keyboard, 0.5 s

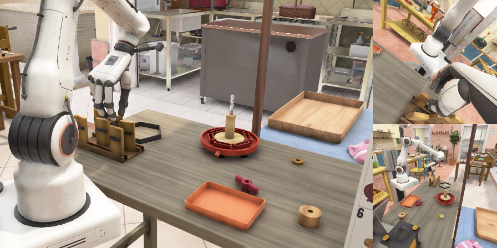R -214 427 1143, 1 100 0, -51 0 -86, 26, tips 21 43 176, 33 90 178, 9 90 177, -14 57 94, -30 56 85. Base. Camera 589, 1 37 93, 100 -2 0

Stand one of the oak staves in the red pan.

> a4 f12 e1
